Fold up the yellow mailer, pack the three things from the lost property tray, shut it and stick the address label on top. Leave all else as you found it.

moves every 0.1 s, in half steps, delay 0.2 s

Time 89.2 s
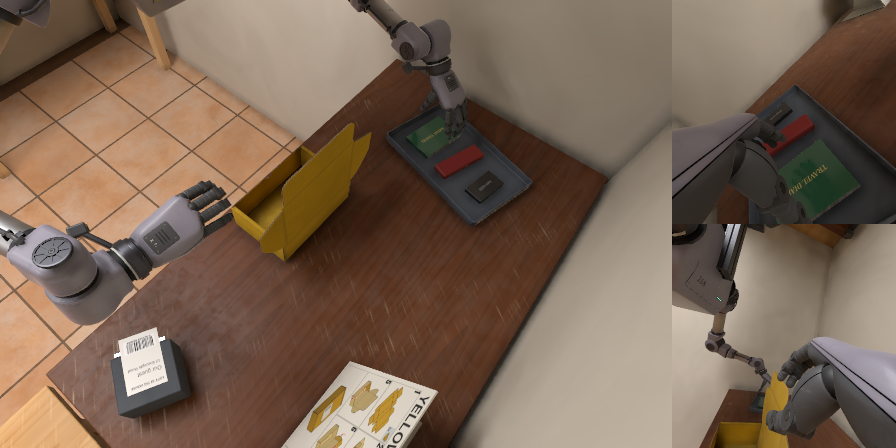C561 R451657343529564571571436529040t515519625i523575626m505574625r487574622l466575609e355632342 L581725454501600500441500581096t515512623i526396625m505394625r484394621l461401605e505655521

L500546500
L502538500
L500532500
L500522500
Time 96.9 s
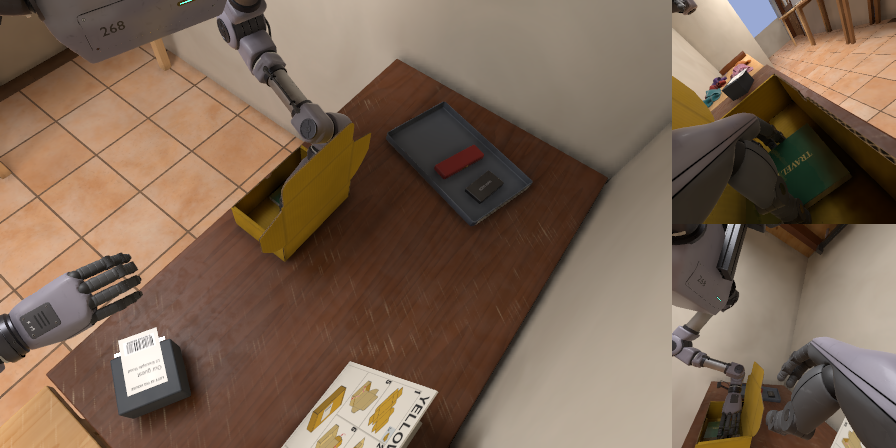C561 R422658311540564565575436517040t515519625i523575626m505574625r487574622l466575609e328632326 L487740397500600500567501574086t515503625i525401626m505402625r485403622l462406607e454664467

L500500500500500500500i501511502r499503500
Li501511502r499503500
Li501511502r499504501
Li501511502r499504501
L500500500500500500500i501511502r499504501
Li501511502r499503500
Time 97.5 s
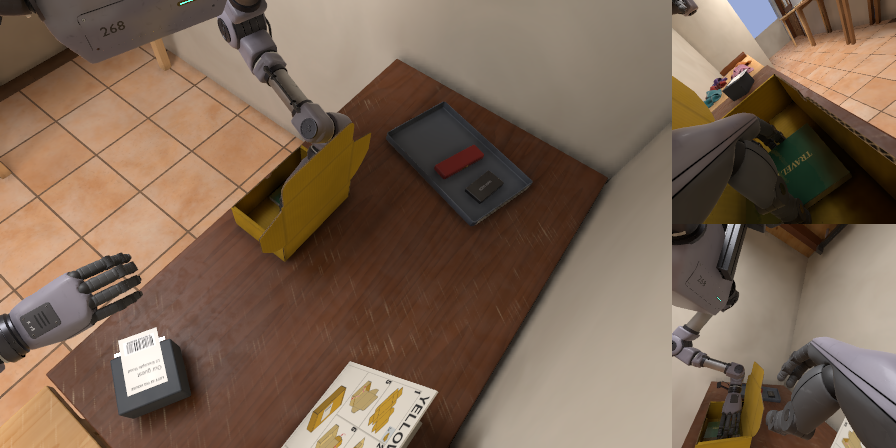C561 R422658311540564565575436517040t515519625i523575626m505574625r487574622l466575609e328632326 L487740397500600499567501574086t515503625i525401626m505402626r485403622l462406607e454664467

Li501511502r499503500
Li501511502r499503500
Lt500484502i501511502r499504501
Lt500493501i500505501m500502500r500502500l500499500
Lt500501500i500499500m500499500r500499500
hold
Li500499500
Lt500499500m500498500r500499500l500499500
Lt501500500i500499500m500498500r500498500l500498499
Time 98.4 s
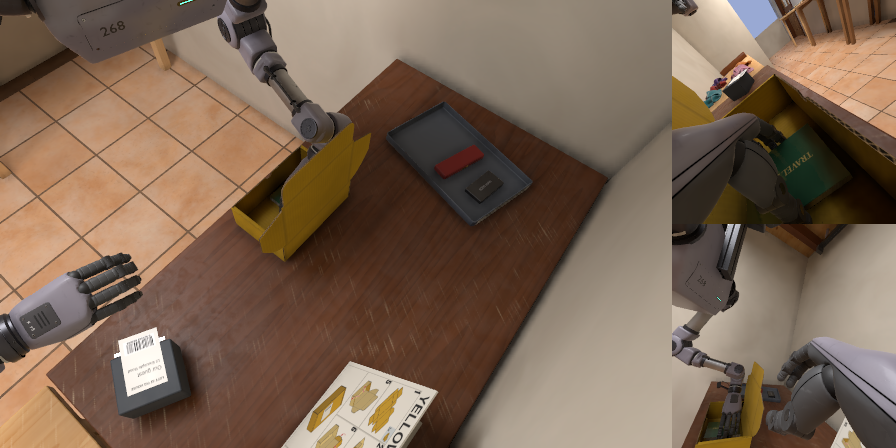C561 R422657311540564565575436517040t515519625i523575626m505574625r487574622l466575609e328632326 L487740397499600499567501574090t515506625i525399626m505401626r485402622l462406607e454664467

Lt500503499i500497499m500495500r500496500l499497499
Lm500497500
hold
Lm500499500r500498500
Lr500499500
Lt500499500
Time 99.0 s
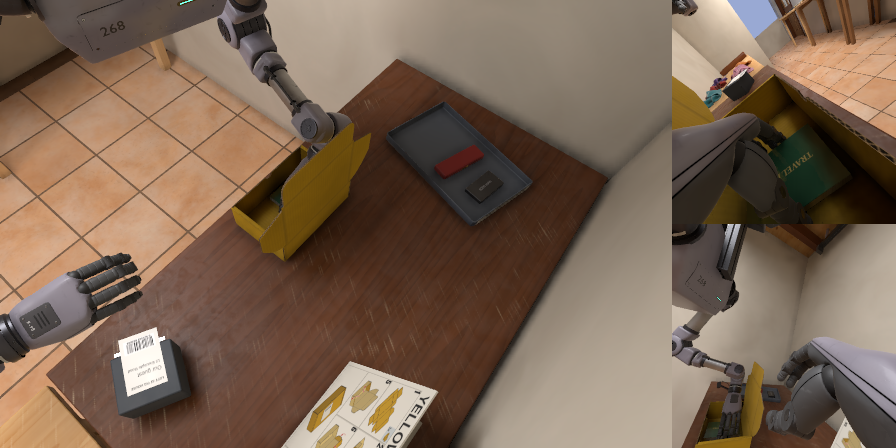C561 R422657311540564565575436517040t515519625i523575626m505574625r487574622l466575609e328632326 L487740397500600499567501574096t515509624i526398626m505396626r484397622l461402606e454664467

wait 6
L500480500502500498500
L500452500
L498424500t500501500m500499500r500498500l500498499
R500500500 L498404502t500503500m500498500l499496498
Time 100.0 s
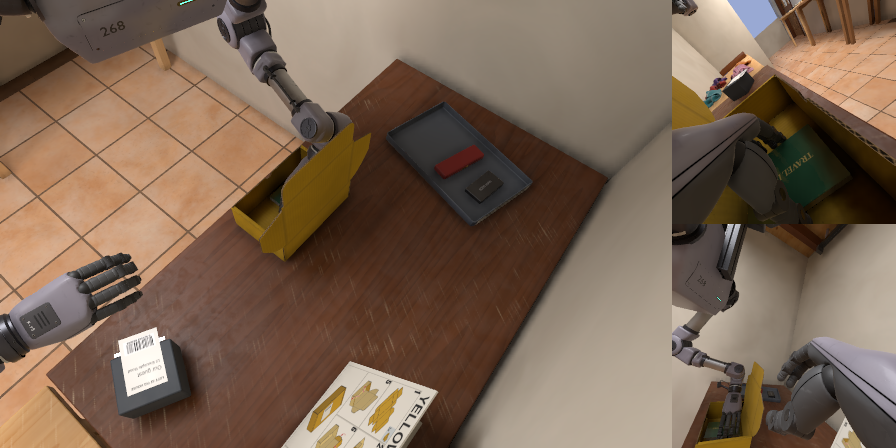C561 R422657311540564565575436517040t515519625i523575626m505574625r487574622l466575609e328632326 L487738397500600500567500574095t515508624i526398626m505396626r484397622l461402606e454663467

L511418527i500497499l499496498
L528456564t500502499
L545478591
L555488595
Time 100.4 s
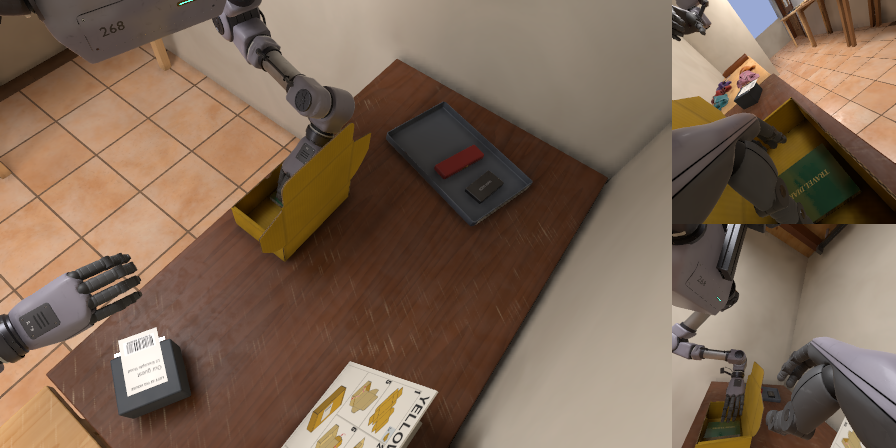C561 R422657310540564565575436517040t515519625i523575626m505574625r487574622l466575609e328631326 L487720399501600500567500574096t515510624i526398626m505395626r484395622l461399604e452660473

L559492587t500501500
L565496584
L570498578
L574500568
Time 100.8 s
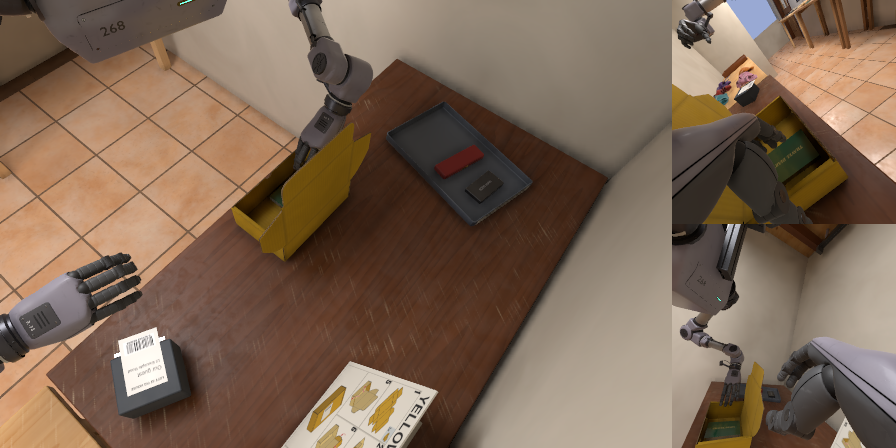C561 R422657311540564565575436517040t515519625i523575626m505574625r487574622l466575609e328631326 L499717418500600500567499574096t515511623i526396625m505394626r484395622l460398603e485640503

L575504556
L574506540500500500500
L570506532500498500500
L577506528502492500500
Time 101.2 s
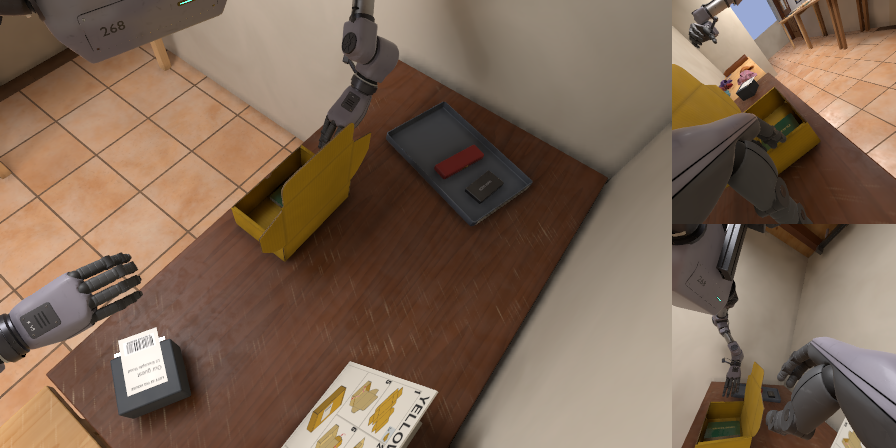C561 R422658311540564565575436516040t515519625i523575626m505574625r487574622l466575609e328631326 L514717434500600500567500574096t515511623i526396625m505394626r484395622l460398603e525608504

L589506521502482500500
L597506513500472500500
L602506504500466500500
L599506494500462500500
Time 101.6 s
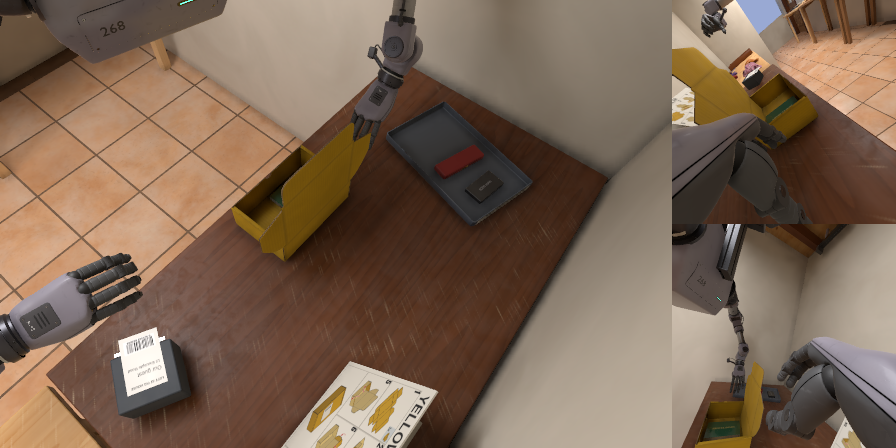C561 R422657310540564565575436517040t515519625i523575626m505574625r487574622l466575609e328632326 L532718440501600501562499579096t515511623i526396625m505394626r484395622l460398603e542596490

L589506487500462500500
L583506481500462500500
L582504475500462500500
L578504468500462500500
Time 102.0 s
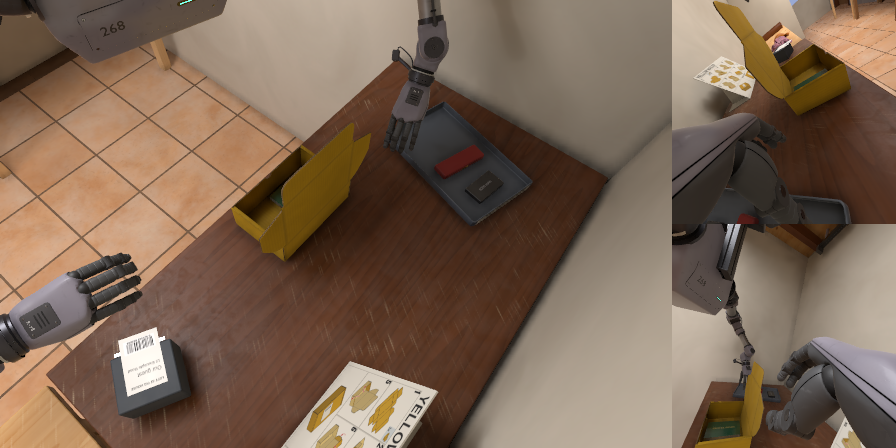C561 R422657311540564565575436517040t515519625i523575626m505574625r487574622l466575609e328631326 L554719439500600501538499593096t515511623i526396625m505394626r484395622l460398603e539602493

L576502464500462498500
L574500462500462498500
L575498456498462498500
L573498452498462498500
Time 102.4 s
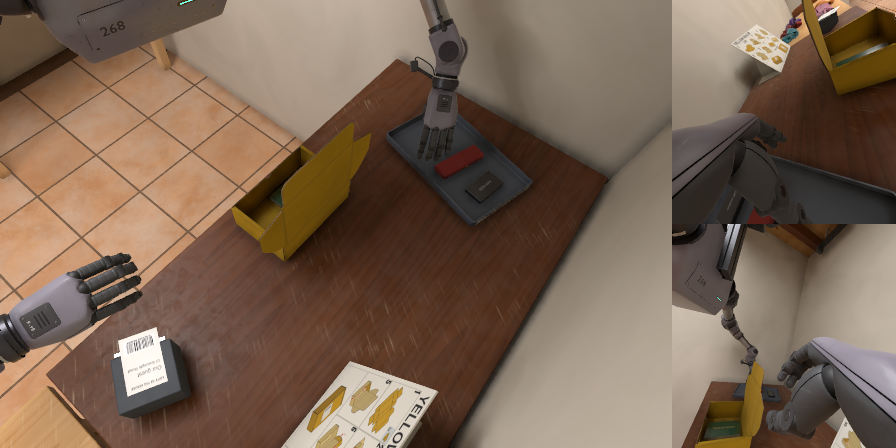C561 R422657311540564565575436517040t515519625i523575626m505574625r487574622l466575609e328631326 L571720433500600501510499599096t515511623i526396625m505394626r484395622l460398603e533615494

L575498448500462498500
L575496444500462498500
L575494440500462498500
L580496438500462498500
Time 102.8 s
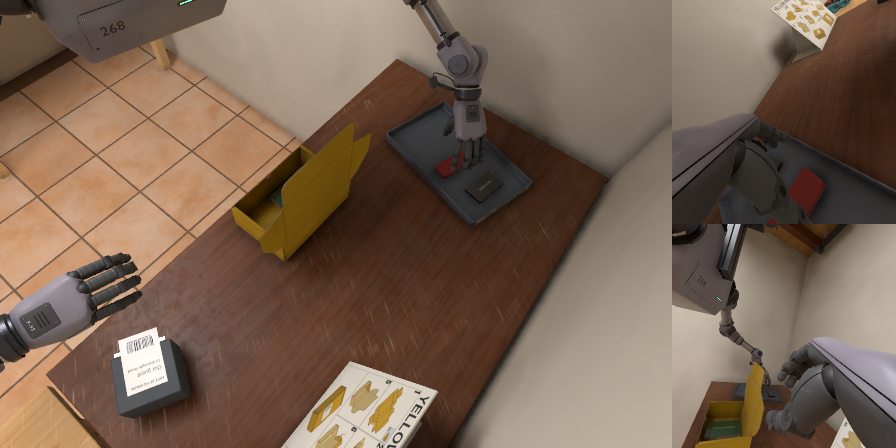C561 R422658311540564565575436517040t515519625i523575626m505574625r487574622l466575609e328631326 L588719423499600500482499598096t515511623i526396625m505394626r484395622l460398603e530629488

L585504441500462496500
L577514454500464496500
L549530489500470498500
L521536517502478498500
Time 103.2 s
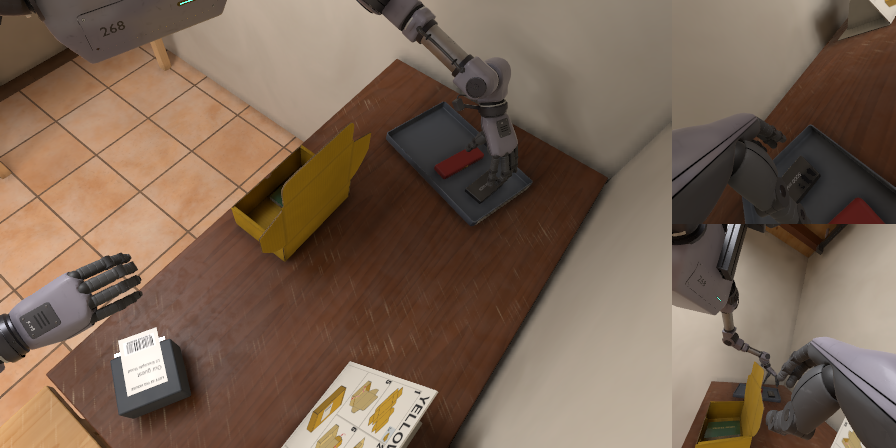C561 R422658311540564565575436517040t515519625i523575626m505574625r487574622l466575609e328632326 L606719411499600500455500589096t515511623i526396625m505394626r484395622l460398603e530644470

L507522516
hold
hold
hold
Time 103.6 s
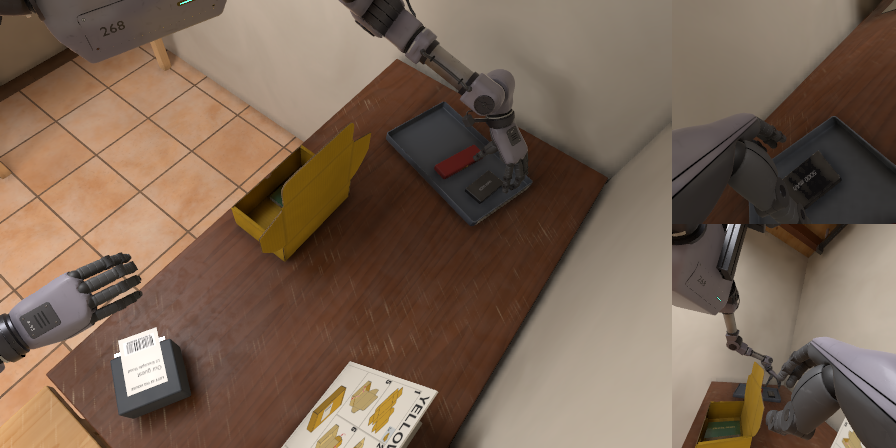C561 R422658311540564565575436517040t515519625i523575626m505574625r487574622l466575609e328631326 L613725411500600500441499581096t515511623i526396625m505394626r484395622l460398603e530648461

L490522505500494500500t500498501i500503501m500502500r500502500l500502501
L484542507498490500500t500494501i499506500m500506499r500505500l501504502
L486550505t500491501i499509500m500509499r501508500l501507503
L496546502500498500500t500494501i500505500m500510500r501510500l501507503
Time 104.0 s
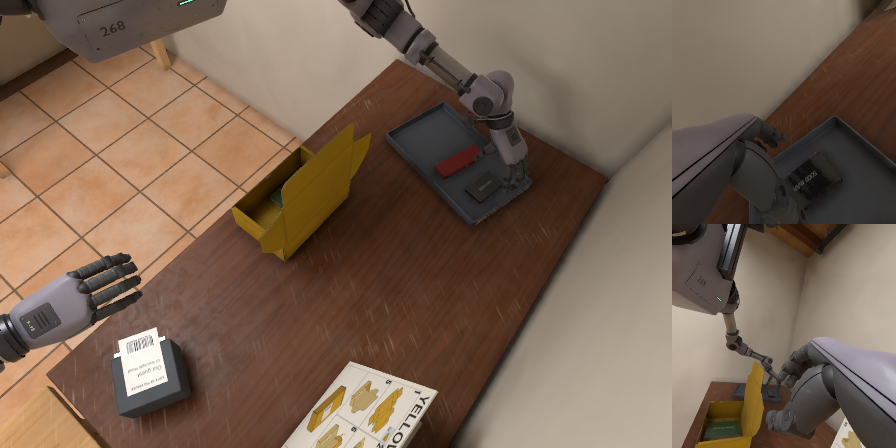C561 R423657311540564565575436517040t515519625i523575626m505574625r487574622l466575609e328631326 L612726411500600500439500579096t515511623i526397625m505394626r484395622l460399604e529649461

L502538498i500503499m500505500r500504500
L500532500i500502500m500504500r500504500
L500522500
L500514500t500500499
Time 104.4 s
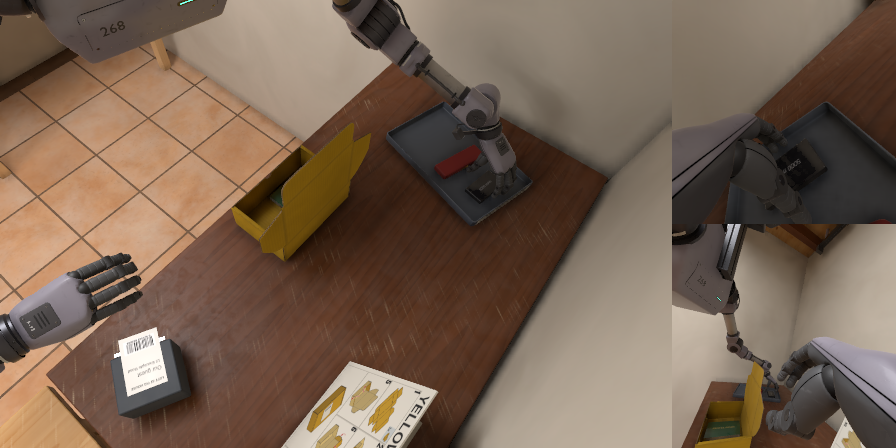C561 R422657310540564565575436517040t515519625i523575626m505574625r487574622l466575609e328631326 L610737412500600500437500578083t515503625i525405626m505405625r485405622l462406607e528652455

L500506500t500498499
Lt500497500
L500504502i500502500m500501500
Lt500489501i500507500m500503500
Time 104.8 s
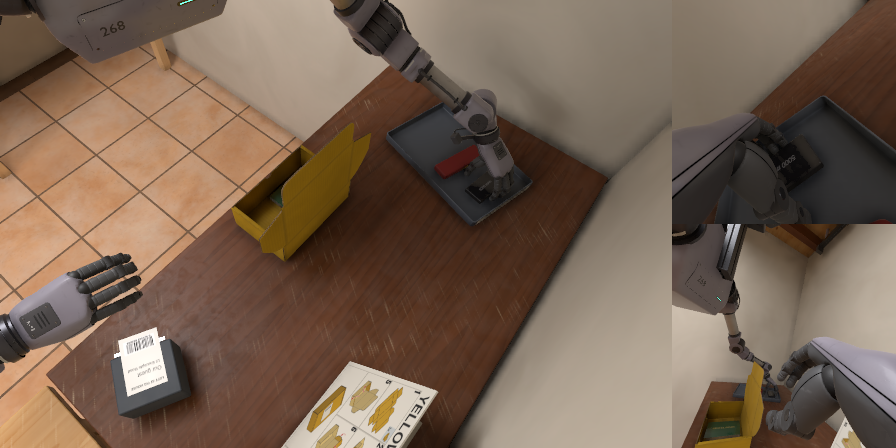C561 R422657310540564565575436517040t515519625i523575626m505574625r487574622l466575609e328631326 L611740412500600500437500578080t515503625i525407625m505407625r485407622l462407607e529652451

L498504502t500482501i499510501m500505501
Lt500484501i500507501m500503501
Li500507500m500506500r501510500l502509502
Lt501484499i499509499m500507499r501511500l502510502
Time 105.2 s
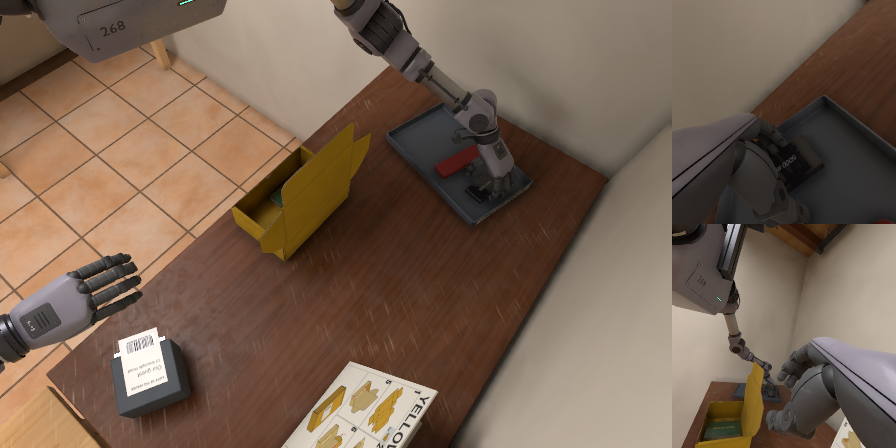C561 R423657311540564565575436517040t515519625i523575626m505574625r487574622l466575609e328631326 L611740412500600500437500578072t515498625i524412626m505410625r485407622l462407607e529652451

L496504500t501484498i499510499m500508499l502509502
L498494500t501482498i499509499m500507500r501506499l501506500
L498480498t501482497i499512499m500509500r501507500l501507500
L502452500t501482497i499515498m500511499r500503499l502508500
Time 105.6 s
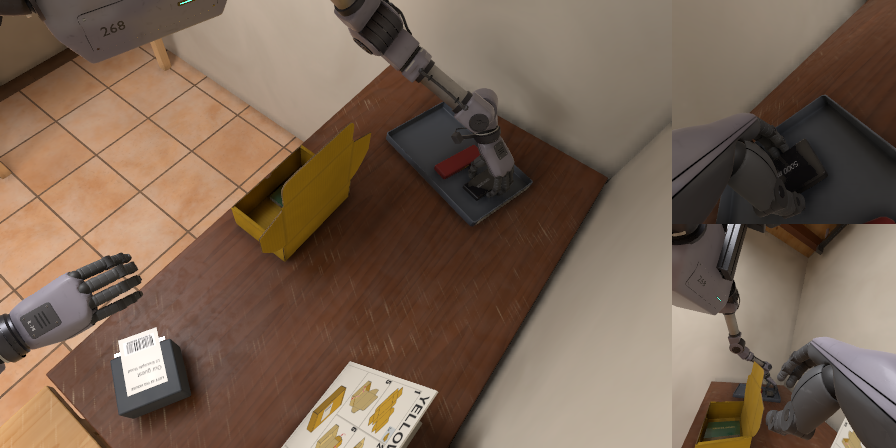C561 R423658311540564565575436517040t515519625i523575626m505574625r487574622l466575609e328632326 L611740412500600501437499578053t515487625i524419625m505417624r486417622l464416609e529652451

L502438502r500503500l501506500
L500458500t502480496m500508499l501504500
L498484498t502479496i499512498
hold
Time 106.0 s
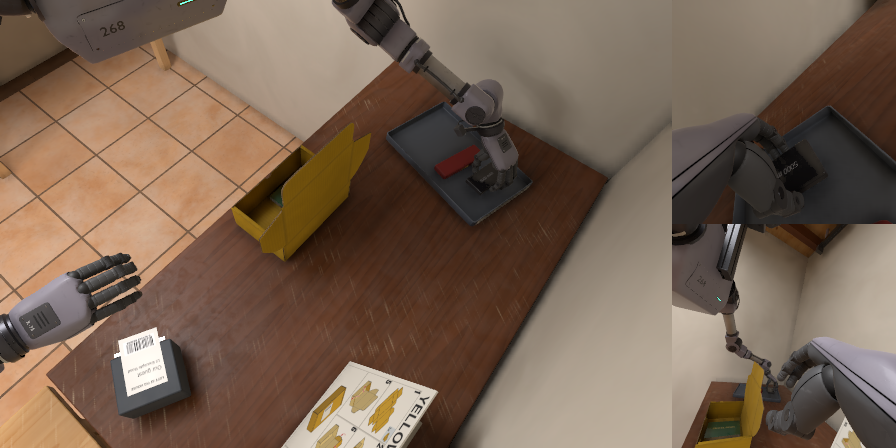C561 R422657311540564565575436517040t515519625i523575626m505574625r487574622l466575609e328631326 L611731412500600500437500578051t515487625i523421625m505421625r486419622l466425609e528651460

hold
L481494489504510498500
L459486480510520499500
L441484483514528501500
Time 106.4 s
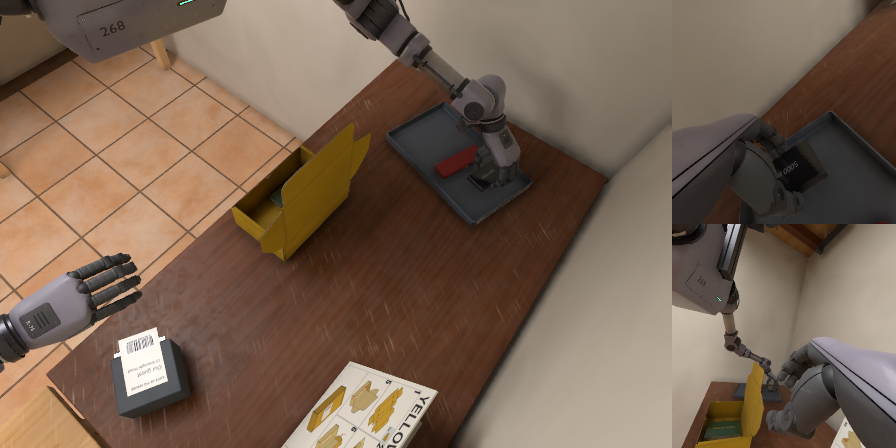C561 R422657311540564565575436517040t515519625i523575626m505574625r487574622l466575609e328631326 L610729412500600500437500578050t515487624i523421625m505420625r486419622l466427609e527650461

L434484492516532501500
L429488508516534501500
L429492524516534503500
L434494536516534505500
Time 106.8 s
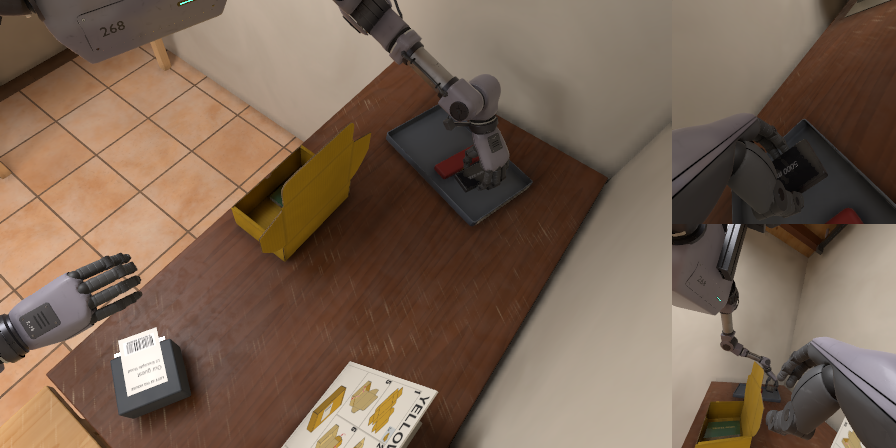C561 R422657310540564565575436517040t515519625i523575626m505574625r487574622l466575609e328631326 L599726409502600510453492588050t515487624i523421625m505420625r486419622l466427609e523650468

L440496543516536505500
L441496549516536507500
L439496551516534509500
L439496551514534509500
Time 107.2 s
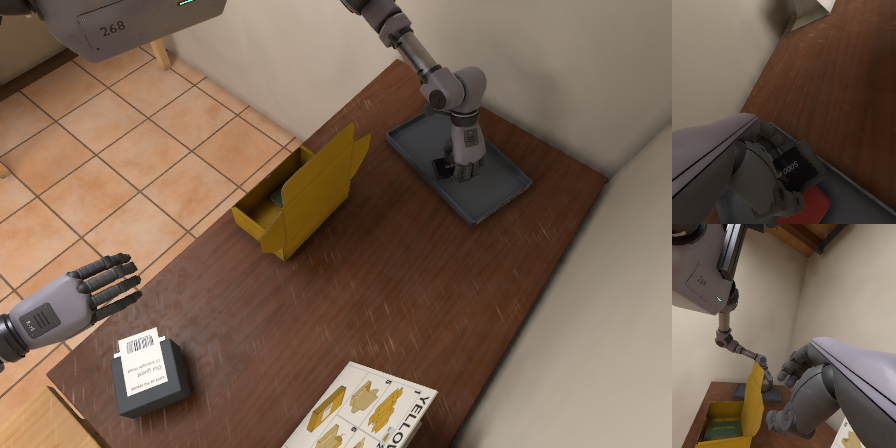C561 R422657310540564565575436517040t515519625i523575626m505574625r487574622l466575609e328631326 L584724416504598521478480596050t515487624i523421625m505420625r486419622l466427609e521645479

L437494551512536509500
L437492551512534509500
L433492548511534511500
L427492546509536513500
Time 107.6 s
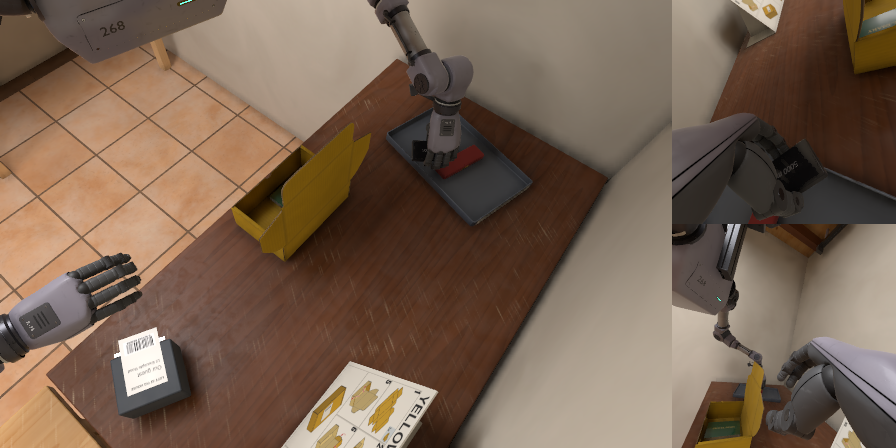C561 R422657310540564565575436517040t515519625i523575626m505574625r487574622l466575609e328631326 L571723428506595530505470595050t515487624i523421625m505420625r486419622l466427609e522635490

L424488542509536513500
L412486539507536512500
L406484531505534512500
L399482518503534512500
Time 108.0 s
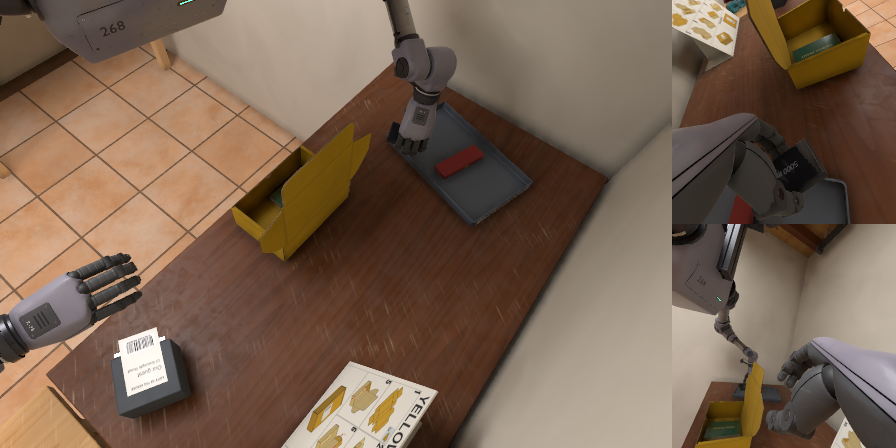C561 R422657311540564565575436516040t515519625i523575626m505574625r487574622l466575609e328631326 L555721438508593535532464587050t515487624i523421625m505420625r486419622l466427609e525622498

L394482504501532512500
L392484490497526512500
L397486474493520510500
L406488459492512508500m500508498
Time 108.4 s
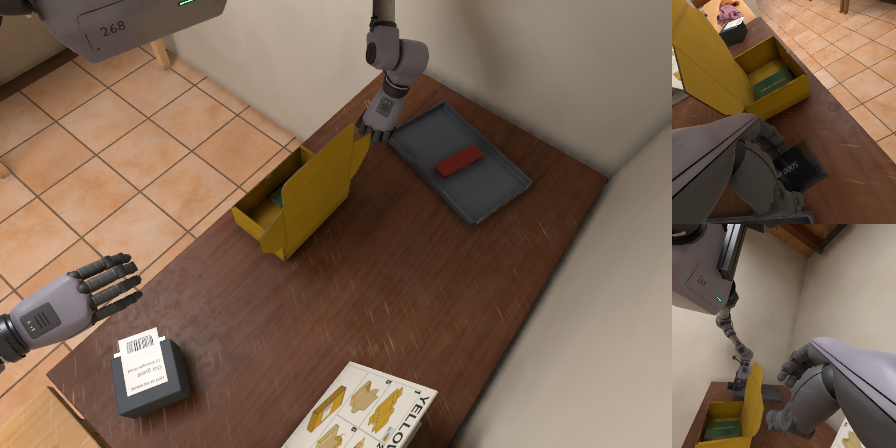C561 R423657311540564565575436517040t515519625i523575626m505574625r487574622l466575609e328632326 L533717442510593535557466575050t515487624i523421625m505420625r486419622l466427609e525613502

L409490445488506505500
L416494433486502503500
L422498426484500503500
L430500420482498505500
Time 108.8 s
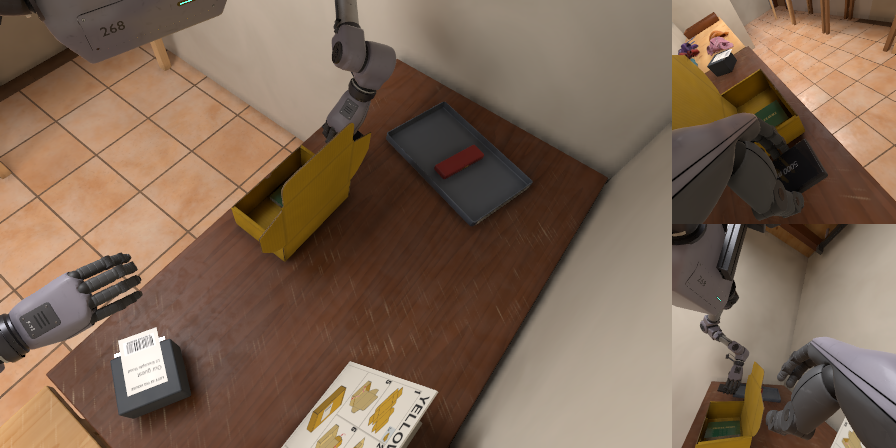C561 R422657311540564565575436517040t515519625i523575626m505574625r487574622l466575609e328631326 L511715433508596528566474570050t515487624i523422625m505421625r486419622l466427609e501631505

L437502416482498507500
L445506413480500507500
L449508409480500507500
L460508424484500505500
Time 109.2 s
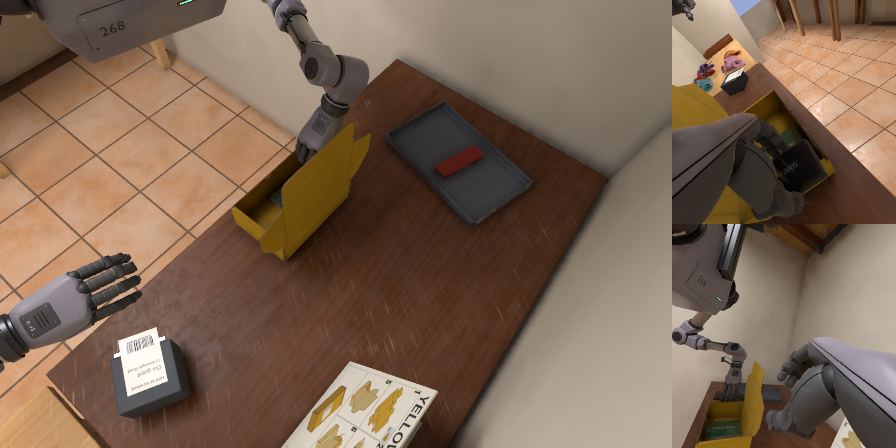C561 R422657311540564565575436517040t515519625i523575626m505574625r487574622l466575609e328631326 L495715416505599514566486574050t515487624i523422625m505421625r486419622l466427609e466653490

L473508440486500505500
L486504467
hold
hold
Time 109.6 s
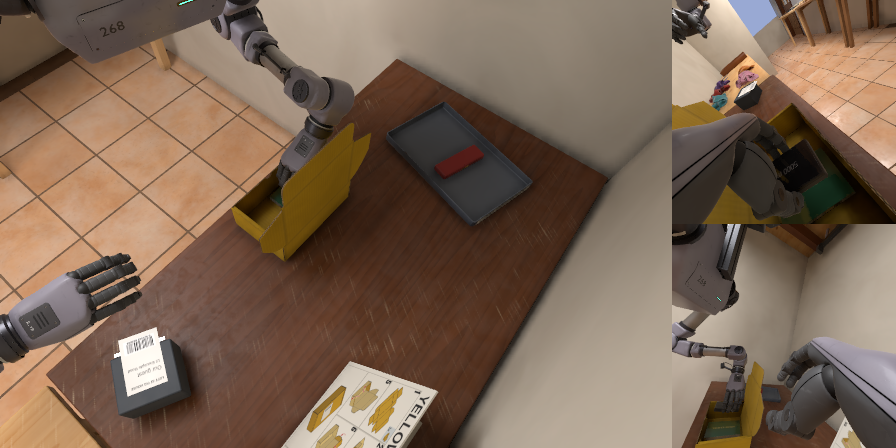C561 R422657310540564565575436517040t515519625i523575626m505574625r487574622l466575609e328631326 L486717398500600501567499574050t515487624i523422625m505421625r486419622l466427609e449661470

hold
hold
hold
L504518498
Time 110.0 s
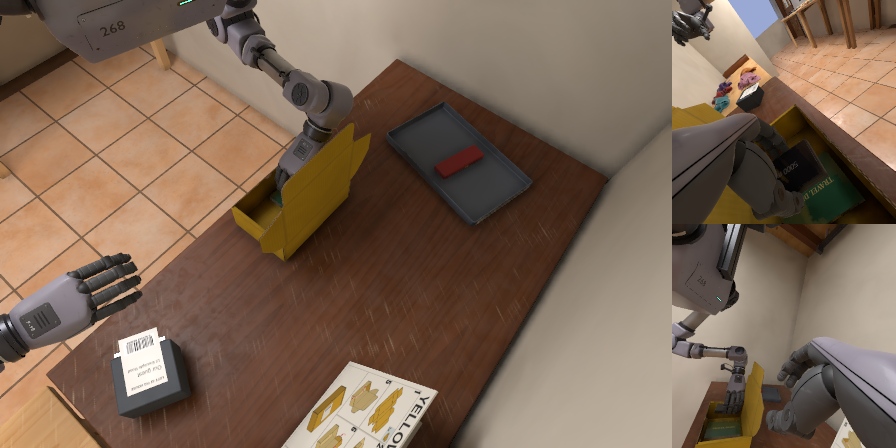C561 R422657311540564565575436517040t515519625i523575626m505574625r487574622l466575609e328631326 L485717397500600500567500574050t515487624i523422625m505421625r486419622l466427609e448661468

L508538494
L506550494t503479497m500508498
L502554498
L500556500
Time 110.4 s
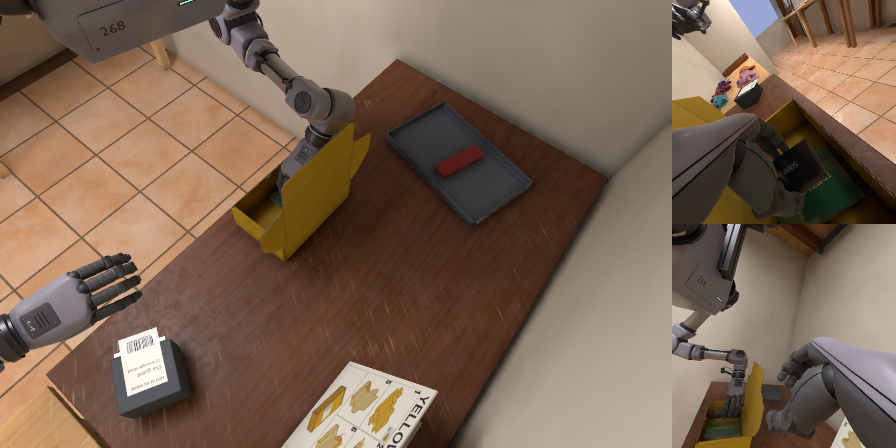C561 R422657311540564565575436517040t515519625i523575626m505574625r487574622l466575609e328631326 L487723396500600500567500574050t515487624i523422625m505421625r486419622l466427609e449662468

L500550500
L500536500
L500522500
L500514500
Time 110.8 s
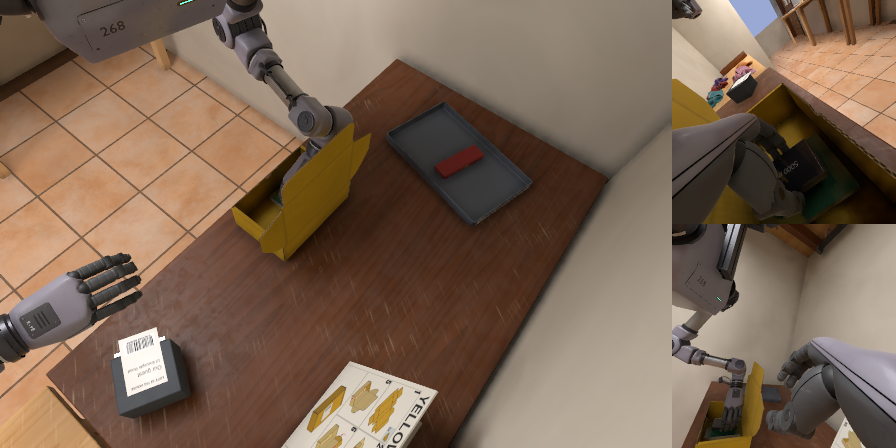C561 R422657311540564565575436517040t515519625i523575626m505574625r487574622l466575609e328631326 L487734396500600500567500574050t516487624i523422625m505421625r486420622l466427609e452663466

L500508500
Lt501479497m500508498r499502500
hold
hold
L500500500
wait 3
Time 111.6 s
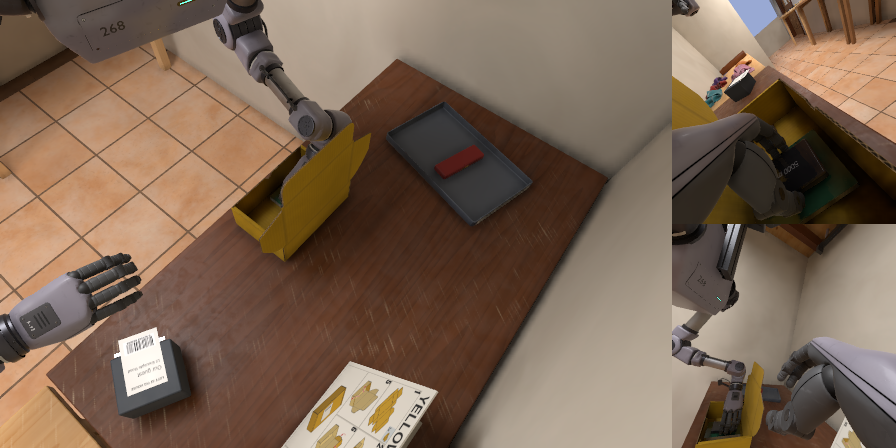C561 R422657311540564565575436517040t515519625i523575626m505574625r487574622l466575609e328632326 L487736396500600500567500574050t516487624i523422625m505421625r486420622l466427609e452663466

L500500500t500479497i500511499
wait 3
Lt501485498i500508499m500506498
Lt500496500i500502500m500502500r500501500
Lt500501500i500499500m500499500r500499500
Ll500499500
Li500498500m500499500r500498500l500498500
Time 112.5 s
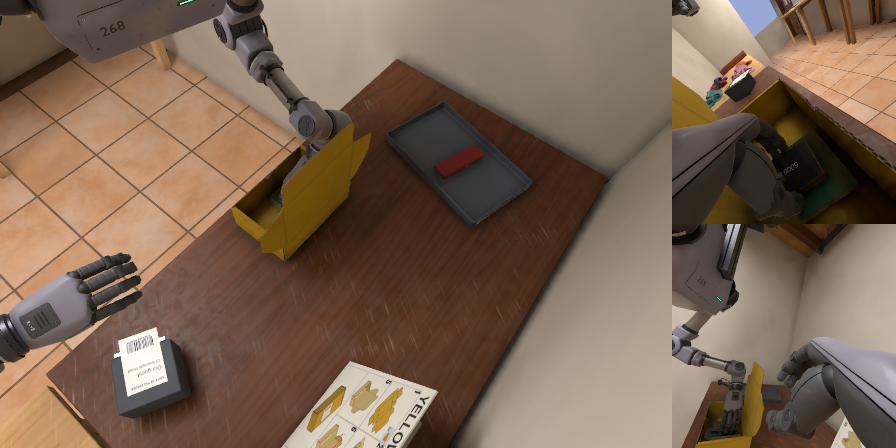C561 R422657311540564565575436517040t515519625i523575626m505574625r487574622l466575609e328631326 L487736396500600500567500574052t515489625i523422625m505421625r486420622l466427609e452663466

Lt501500500m500499500r500498500
Lt500503500i500496500m500497500r500496500l499496500
Lt500506500i501491500m500493500r499493500l499493500
Lt500508500i501487500m500491501r499492500l498489500
Lt500505500i501488500l498491500
Lt500502500i500496500
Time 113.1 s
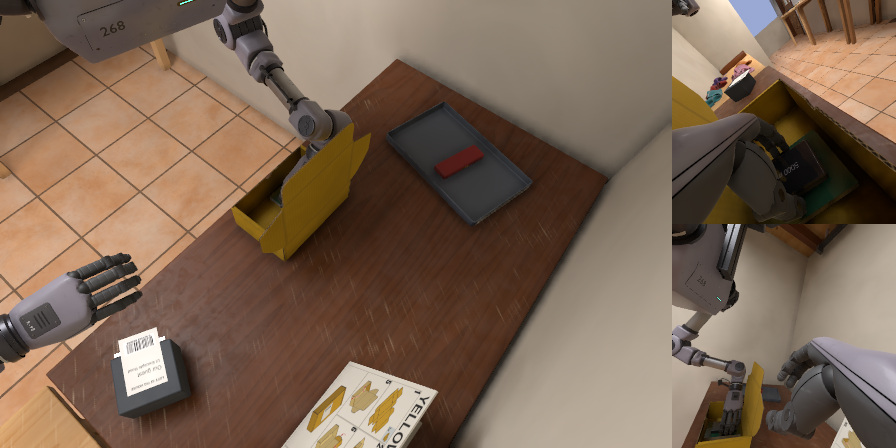C561 R422657311540564565575436517040t515519625i523575626m505574625r487574622l466575609e328631326 L487736396500600500567500574063t515493625i524415626m505415625r486414622l465420610e452663466

Li500502500m500497500
L500494500t500499500m500499500l500499500
L500468500l500498500
L500442504i500501500l500498499
